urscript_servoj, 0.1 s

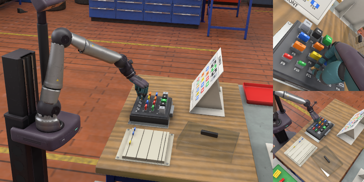R joints -70 16 -17 102 -36 40 69, 410 366 75, 4 0 -100, 99 15 4, 0, tips 16 40 124, 17 55 125, 7 45 63, -10 43 56, -22 41 51. Torso joints 549. Base. Camera 1057 -1339 935, -34 85 -41, 92 38 3
servoj([-1.2180, 0.2817, -0.3044, 1.7724, -0.6313, 0.6956, 1.2095])
rq_move(255)
set_thumb([0.016, 0.040, 0.124])
set_index([0.017, 0.055, 0.125])
set_middle([0.007, 0.045, 0.063])
set_ring([-0.010, 0.043, 0.056])
set_little([-0.022, 0.041, 0.051])
set_torso([0.549])
set_base([0.000, 0.000, 0.0000])

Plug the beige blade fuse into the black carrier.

servoj([-1.2198, 0.2851, -0.3058, 1.7789, -0.6347, 0.6900, 1.2164])
set_thumb([0.019, 0.052, 0.120])
set_index([0.019, 0.042, 0.121])
set_little([-0.021, 0.041, 0.052])
